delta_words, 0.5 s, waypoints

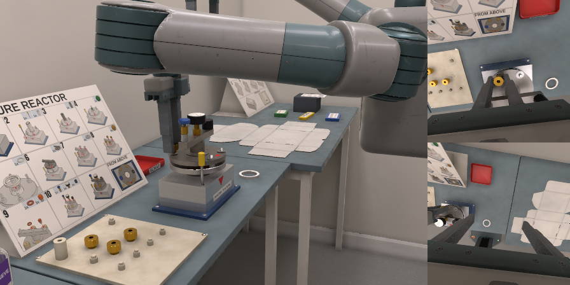R -29 46 1262, 0 100 0, 41 0 91, 128. L -102 273 970, 3 100 0, 41 -2 91, 29. Base. Camera 414, 0 27 96, 100 2 0

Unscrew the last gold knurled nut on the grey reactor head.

R right 0 L near 1 tipaway 1 cw 18 close 29 B500500500
